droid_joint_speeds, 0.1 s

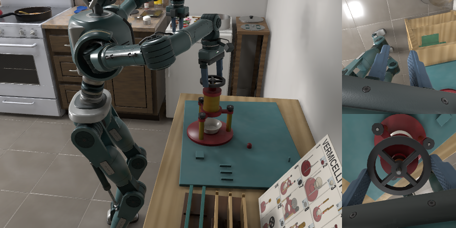R joints 114 47 -101 104 -79 93 -86, 460 -223 1104, 8 -7 -99, -63 -78 1, 95. L joints 119 74 -97 115 -73 106 -82, 367 337 1134, 0 0 -100, 82 -58 0, 31. Torso joints 430. Base. Camera 249 -1336 1608, 4 86 -50, 100 -5 -1

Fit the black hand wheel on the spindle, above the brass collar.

[0.00, 0.00, 0.00, -0.01, 0.00, 0.00, -0.01, 0.23, 0.00, -0.01, 0.00, 0.00, 0.00, 0.00, 0.00, 0.72, 0.000, 0.000, 0.000, 0.00]
